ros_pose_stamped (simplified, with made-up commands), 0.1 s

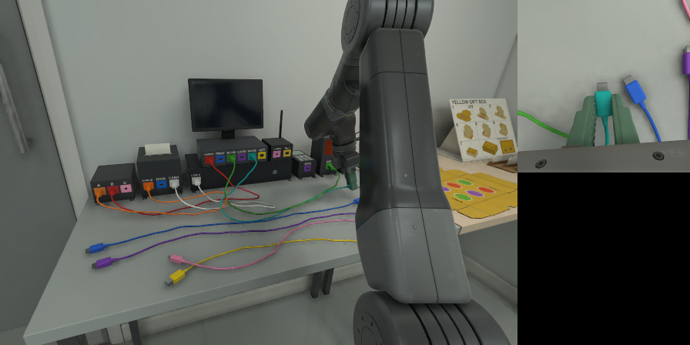R 561 -294 846, -7 -34 -94, -98 21 0, 15. Base. Camera -60 241 1195, 87 -31 -39, -32 -95 3
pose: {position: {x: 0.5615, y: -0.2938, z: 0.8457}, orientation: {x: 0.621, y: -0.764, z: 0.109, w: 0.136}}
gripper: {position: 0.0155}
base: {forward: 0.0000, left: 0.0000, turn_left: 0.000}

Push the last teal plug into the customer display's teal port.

pose: {position: {x: 0.5682, y: -0.3004, z: 0.8586}, orientation: {x: 0.682, y: -0.711, z: 0.120, w: 0.126}}
gripper: {position: 0.0005}
